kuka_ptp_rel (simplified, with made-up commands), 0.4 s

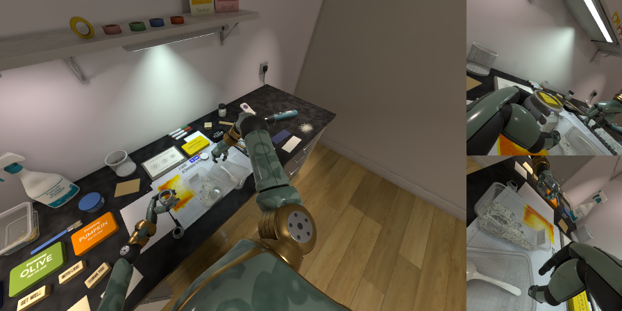R joints 111 40 -19 59 -129 61 48, 416 -387 823, 7 -5 -100, 58 82 0, 11, tips 12 23 105, 13 56 105, 5 37 62. L joints 40 7 119 63 -52 -22 -12, 428 -142 849, -27 -94 -20, -96 28 -3, 23, tips 13 -21 103, 17 -59 104, 4 -54 105. Torso joints 651. Camera 103 -66 1387, 38 -52 -76, -80 -60 0

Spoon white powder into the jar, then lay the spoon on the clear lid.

R: PTP_REL {A1 1.22, A2 -0.83, A3 -0.93, A4 0.80, A5 1.21, A6 -1.30, A7 3.11}
R: GRIP(11.0)
R: SET_middle({middle_x 0.0, middle_y 0.1, middle_z 1.0})
L: GRIP(7.7)
